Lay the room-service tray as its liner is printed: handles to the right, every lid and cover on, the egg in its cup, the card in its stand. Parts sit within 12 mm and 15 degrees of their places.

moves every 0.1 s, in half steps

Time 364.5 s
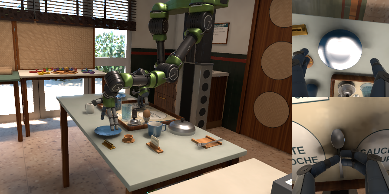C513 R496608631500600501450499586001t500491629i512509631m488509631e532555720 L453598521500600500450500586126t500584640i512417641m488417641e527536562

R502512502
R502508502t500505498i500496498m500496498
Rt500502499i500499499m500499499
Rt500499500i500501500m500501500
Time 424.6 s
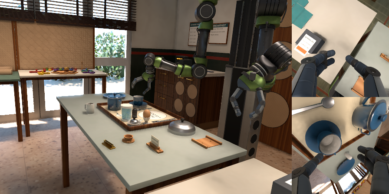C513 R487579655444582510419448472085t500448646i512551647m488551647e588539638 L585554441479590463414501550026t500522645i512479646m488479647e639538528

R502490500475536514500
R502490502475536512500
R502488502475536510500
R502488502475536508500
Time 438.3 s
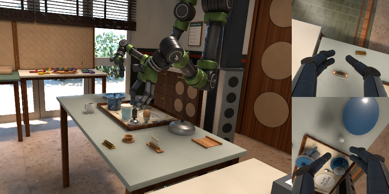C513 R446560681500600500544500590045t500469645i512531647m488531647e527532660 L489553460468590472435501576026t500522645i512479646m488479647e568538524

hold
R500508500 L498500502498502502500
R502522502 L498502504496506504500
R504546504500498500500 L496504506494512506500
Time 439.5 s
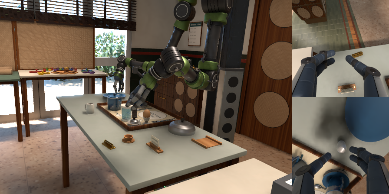C513 R447590682500600500538500593045t500469645i512531647m488531647e530533659 L482557466441576473472512595026t500522645i512479646m488479647e572538528

L487510515477540510500
R502500500 L485508513476540506500
L487508513476538506500
L487508511474538504500
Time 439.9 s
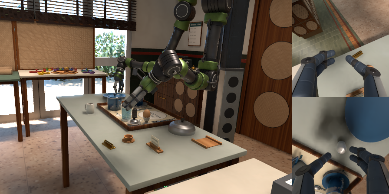C513 R447590682500600500538500593045t500469645i512531647m488531647e530533659 L479559468432569478494525597026t500522645i512479646m488479647e571538528

L487508511474538504500
L487508511472536502500
L489506511472536500500
L489506511472536500500
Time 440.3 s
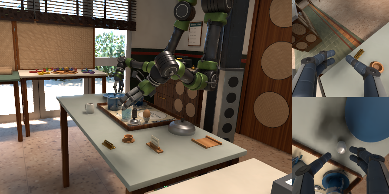C513 R447590682500600500538500593045t500469645i512531647m488531647e530533659 L477560470426565483515541590026t500522645i512479646m488479647e570538527

L489506511472536498500
L489506511470534498500
L489506509470534496500
L491506509470532496500
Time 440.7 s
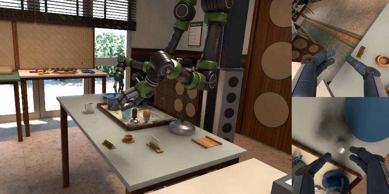C513 R447590682500600500538500593045t500469645i512531647m488531647e530533659 L474561472424563487534556575026t500522645i512479646m488479647e569538526

L491504509469532494500
L491506509467532495500
L491504511467532493500
L491506509467532491500
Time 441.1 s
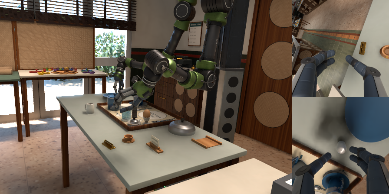C513 R447590682500600500538500593045t500469645i512531647m488531647e530533659 L472563474424564490550568554026t500522645i512479646m488479647e568538526

L491506509467530489500
L490506507469530488500
L491506509469530486500
L491506509469530486500
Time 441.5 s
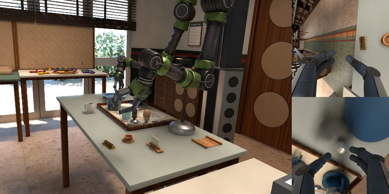C513 R447590682500600500538500593045t500469645i512531647m488531647e530533659 L470564475427568491563572530026t500522645i512479646m488479647e566538526

L491506509469530484500
L491508509471530484500
L493508509471530482500
L492508507471530482500
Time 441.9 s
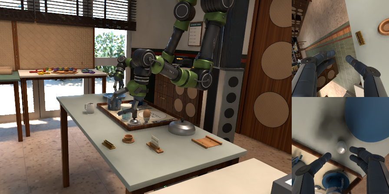C513 R447590682500600500538500593045t500469645i512531647m488531647e530533659 L469566477433573491573568504026t500522645i512479646m488479647e563537526

L492506507470530480500
L490506507472532480500
L492508507474532480500
L492508507474532480500
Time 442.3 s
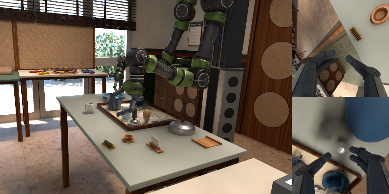C513 R447590682500600500538500593045t500469645i512531647m488531647e530533659 L467567478440580490579557478026t500522645i512479646m488479647e560537526

L492508507475532482500
L492510507475532482500
L494510506475532482500
L494510506474534480500
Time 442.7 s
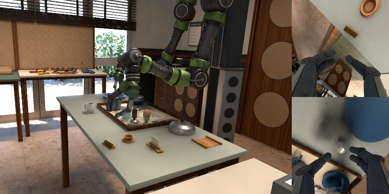C513 R447590682500600500538500593045t500469645i512531647m488531647e530533659 L465569479448584488578542454026t500522645i512479646m488479647e558536527

L494510506476534480500
L492510507477534482500
L492510505479536482500
L494512504479536484500
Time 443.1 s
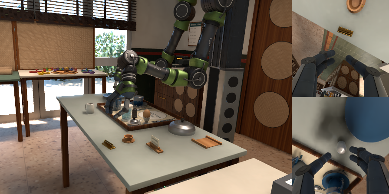C513 R447590682500600500538500593045t500469645i512531647m488531647e530533659 L464571480456589487570525433026t500522645i512479646m488479647e556536528

L494512504479536484500
L496512506479538484500
L496512504481538483500
L494512504481538483500
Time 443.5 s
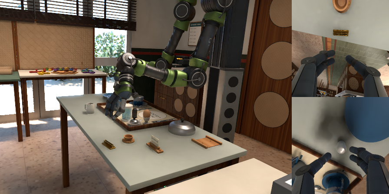C513 R447590682500600500538500593045t500469645i512531647m488531647e530533659 L463574481462591485554509416026t500522645i512479646m488479647e556536529

L494514504483538483500
L496514504483540485500
L496516504483540485500
L496516504485540485500
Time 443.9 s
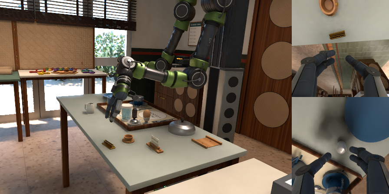C513 R447590682500600500538500593045t500469645i512531647m488531647e530533659 L462577482467593484532495405026t500522645i512479646m488479647e557536530

L496516504487540485500
L496516504487542485500
L496518502489542485500
L496518502489542487500
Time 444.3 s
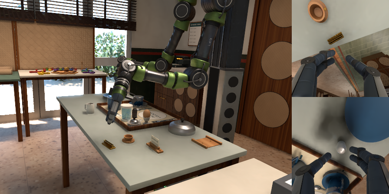C513 R447590682500600500538500593045t500469645i512531647m488531647e530533659 L461580483473595484506485401026t500522645i512479646m488479647e559537530

L496518502491542487500
L498520504493542485500
L498520502495542484500
L498522502495542484500
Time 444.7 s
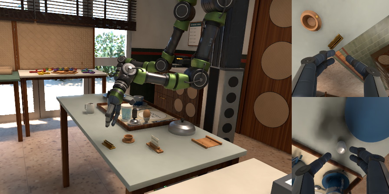C513 R447590682500600500538500593045t500469645i512531647m488531647e530533659 L460584483478597487479482404026t500522645i512479646m488479647e560537530

L498522500497542484500
L498524502499542484500
L498524500501542484500
L498528500503542484500
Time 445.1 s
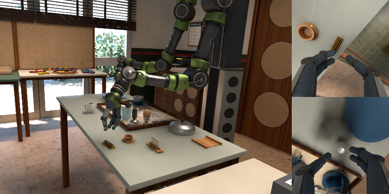C513 R447590682500600500538500593045t500469645i512531647m488531647e530533659 L460588484485598490453485413026t500522645i512479646m488479647e559537530

L498528500505542484500
L498528500507542483500
L498528500507540483500
L500526500507534485500
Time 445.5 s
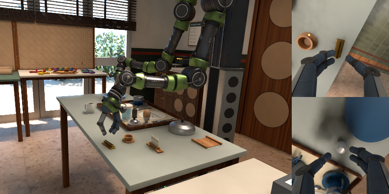C513 R447590682500600500538500593045t500469645i512531647m488531647e530533659 L459594484495600497432494427026t500522645i512479646m488479647e556536528

L500520498507526487500
L500514498505518492500
L502508500504512494500
hold
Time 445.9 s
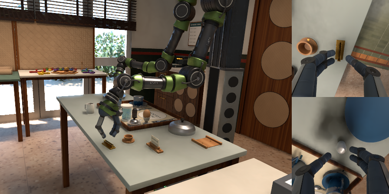C513 R447590682500600500538500593045t500469645i512531647m488531647e530533659 L459596484500600500424500435026t500522645i512479646m488479647e554535526

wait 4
L502500498
hold
L502500498
hold
hold
R502504500
R502512502
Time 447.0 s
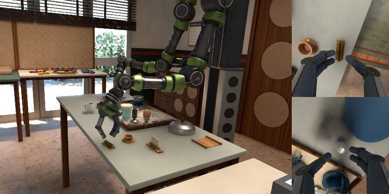C513 R447590682500600500538500593045t500469645i512531647m488531647e530533659 L459597484500600500423500436026t500522645i512479646m488479647e553535526

R502528502
R502538502
R502542502
R502536500
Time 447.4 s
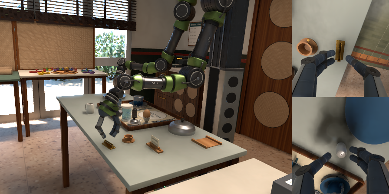C513 R447597683500600500538500593045t500469645i512531647m488531647e529533659 L459597484500600500424500436026t500522645i512479646m488479647e553535526

R502526500
R502516500
hold
R502502500
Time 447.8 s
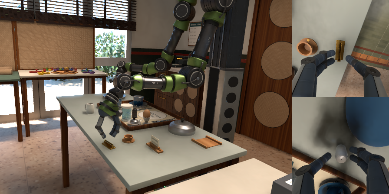C513 R447600683500600500538500593045t500469645i512531647m488531647e529533659 L459597484500600500424500436026t500522645i512479646m488479647e553535526

hold
Rt500504500i500495500m500495500
Rt500505500m500494500
Ri500495500
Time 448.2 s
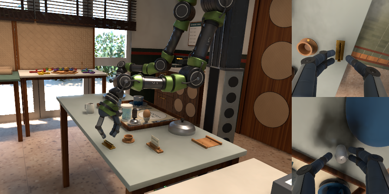C513 R447601683500600500538500593038t500472645i512527647m488526647e529533659 L459597484500600500424500436026t500522645i512479646m488479647e553535526

Rt500505500i500495500m500494500
Rt500505500i500495500m500494500
Ri500495500m500494500
Rt500505500i500495500m500494500
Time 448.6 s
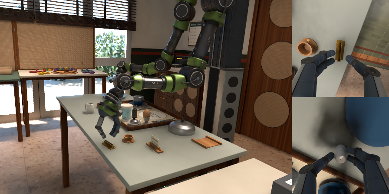C513 R447601683500600500538500593028t500477645i512522647m488521647e529533659 L459597484500600500424500436026t500522645i512479646m488479647e553535526

Rt500502500i500495500m500499500
Rt500499500i500495500
Rt500502500i500499500m500497499
Rt500506498i500497498m500494498
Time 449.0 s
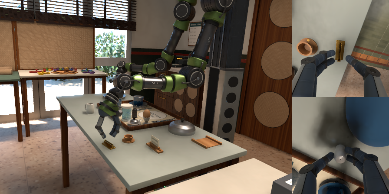C513 R447600683500600500538500593026t500476646i512519647m488520647e529533659 L459597484500600500424500436026t500522645i512479646m488479647e553535526

hold
hold
hold
R502488498
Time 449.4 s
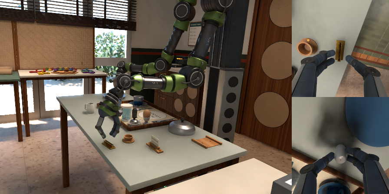C513 R447601683500600500538500593025t500478645i512520646m488520647e529533659 L459597484500600500424500436026t500522645i512479646m488479647e553535526

R502478498i500496500
R504456496m500494499
R505436492i500496499
R510412479t500506498m500494498
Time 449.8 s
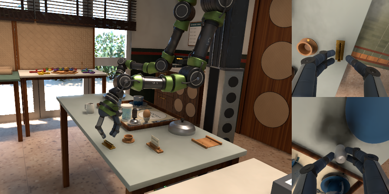C513 R447592682500600500538500593025t500478645i512519647m488520647e530533658 L459597484500600500424500436026t500522645i512479646m488479647e553535526

R515398465t500507498i500495498m500493498
R524398446
R533408429
R537424413
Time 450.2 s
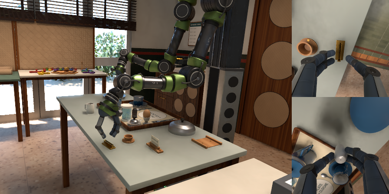C513 R451575672500600500538500593024t500478645i512519646m488520647e535535655 L459597484500600500424500436026t500522645i512479646m488479647e553535526

R542436400
R546450390
R549460386
R549470384
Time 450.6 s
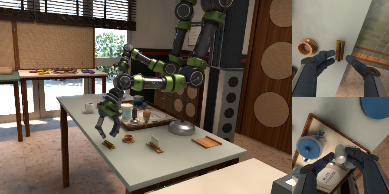C513 R458567655500600501538499593024t500478645i512519646m488520647e544538648 L459597484500600500424500436026t500522645i512479646m488479647e553535526

R549476384
R551484382
R551490382
R551496382
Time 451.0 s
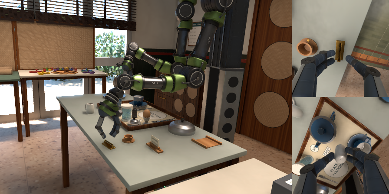C513 R467564632500600501538499593024t500478645i512519646m488520647e554539644 L459597484500600500424500436026t500522645i512479646m488479647e553535526

R551500382
R551504382
R551508382 L502498500
R549512382
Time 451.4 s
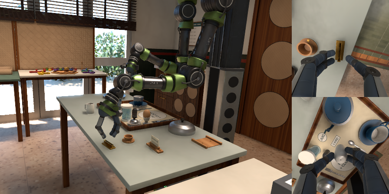C513 R476565610500600501538499593024t500478645i512519646m488520647e561539645 L459597484500600500423500436026t500522645i512479646m488479647e553535526

R549518384
R549526384
R549536388
R546548392
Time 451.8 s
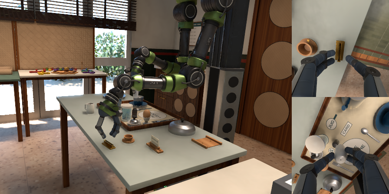C513 R485570590500600501538499593024t500478645i512519646m488520647e563539647 L459597484500600500424500436026t500522645i512479646m488479647e553535526

R543560402
R536574417
R529584434
R519584456
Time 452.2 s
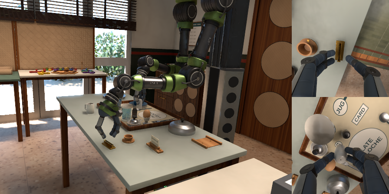C513 R491583575500600501538499593024t500478645i512519646m488520647e562539648 L459597484500600500424500436026t500522645i512479646m488479647e553535526

R512574475
R505554490
R504534498
R502518500
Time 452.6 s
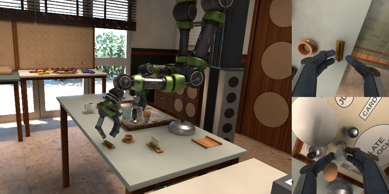C513 R492593573500600500538500593024t500478645i512519646m488520647e562539648 L459597484500600500424500436026t500522645i512479646m488479647e553535526

R502508502
hold
hold
R502504504
R502510504
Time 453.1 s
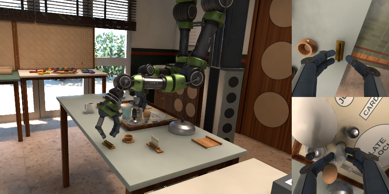C513 R492594573500600500538500593024t500478645i512519646m488520647e562539648 L459597484500600500424500436026t500522645i512479646m488479647e553535526

R502518506
R502522504
R502522504
R500518502
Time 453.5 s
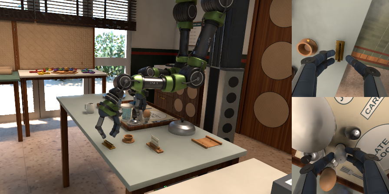C513 R492598573500600500538500593024t500478645i512519646m488520647e562539648 L459597484500600500424500436026t500522645i512479646m488479647e553535526

R500512502
R500508500t500505499i500497499m500494498
Rt500502500i500499500m500498500
Rt500499500i500501500m500501500
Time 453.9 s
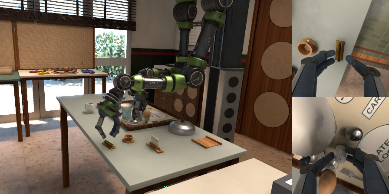C513 R491599573500600500538500593026t500477645i512520647m488521647e562539648 L459597484500600500424500436026t500522645i512479646m488479647e553535526

Rt500498500i500502500m500502500
Rt500497500i500504500m500504500
R502500502t500496500i500505500m500505500
Rt500495500i500506500m500507500
Rt500497500m500505500
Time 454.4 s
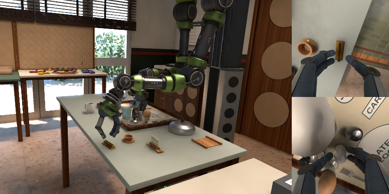C513 R492599573500600500538500593036t500472645i512525647m488526647e562539648 L459597484500600500424500436026t500522645i512479646m488479647e553535526

hold
Rm500500499
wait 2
R502490500 L502506502
R502480502 L502516504
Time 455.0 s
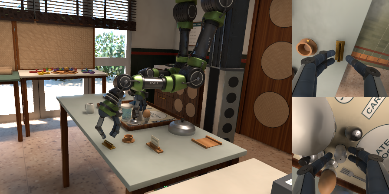C513 R492599573500600500538500593038t500472645i512527647m488527646e562539648 L459597484500600500424500436026t500522645i512479646m488479647e553535526

R502458502 L502528506
R500438504500500502500 L502536506
R497414508502498504500 L502536504
R489398519502496506500t500496500i500504500m500505500 L502530502
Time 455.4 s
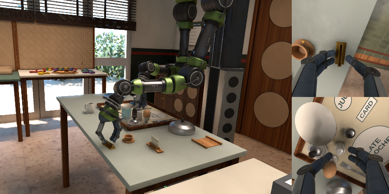C513 R491587574499600500537500593038t500472645i512527647m488527646e562539648 L459604484500600500423500436026t500522645i512479646m488479647e553535526

R477394538503494508500t500494500i500506500m500506500 L502520502
R464400559505492510500t500496500i500504500m500504500 L502512502t500496500i500504500m500504500
R456416576505492512500t500491500i500509500m500509500 Lt500495500m500505500
R447432588505490514500t500493500m500507500 Lt500495500i500505500m500505500
